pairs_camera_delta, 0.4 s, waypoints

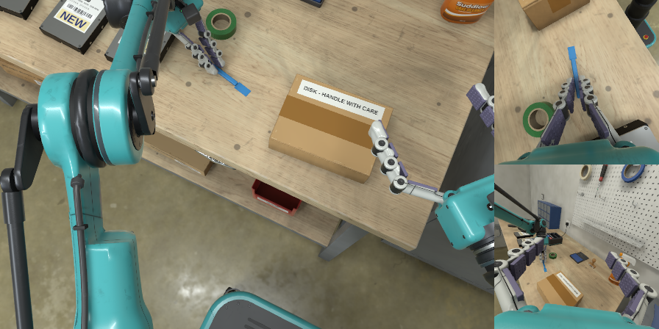R 205 -68 573, -35 -87 35, 93 -34 9, 116. L -67 -201 967, 44 59 68, -63 74 -23, 9. Camera 886, -1 -30 -96

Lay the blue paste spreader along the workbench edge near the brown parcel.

R: rotation rx=+0.1 ry=+0.0 rz=+0.0 | L: position x=+0 y=-15 z=-48 grip=-9
